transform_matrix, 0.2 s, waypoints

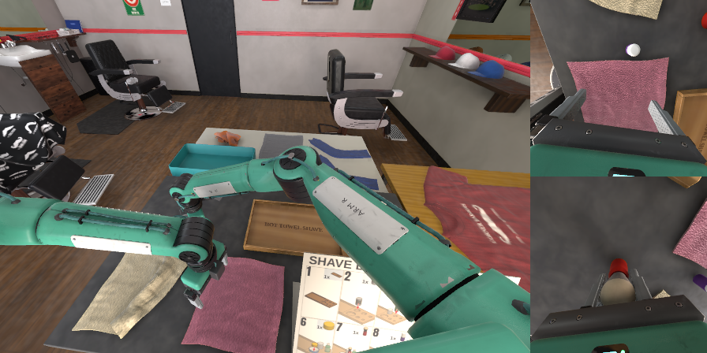R 621 151 53, 1 -2 -100, -95 -30 -1, 41. L 387 92 117, -1 0 -100, 85 -53 -1, 110. Base. Head -9 41. Camera 140 -12 698, 74 -13 -66, -16 -99 0
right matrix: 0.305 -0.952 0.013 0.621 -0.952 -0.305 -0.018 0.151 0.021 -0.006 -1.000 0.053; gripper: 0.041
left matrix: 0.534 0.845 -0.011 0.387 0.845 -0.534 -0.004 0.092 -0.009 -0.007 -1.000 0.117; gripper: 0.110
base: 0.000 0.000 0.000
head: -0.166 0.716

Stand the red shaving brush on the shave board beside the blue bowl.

right matrix: 0.305 -0.952 0.011 0.621 -0.952 -0.305 -0.019 0.151 0.022 -0.005 -1.000 0.061; gripper: 0.031
left matrix: 0.534 0.845 -0.011 0.387 0.846 -0.534 -0.004 0.092 -0.009 -0.007 -1.000 0.117
head: -0.165 0.716
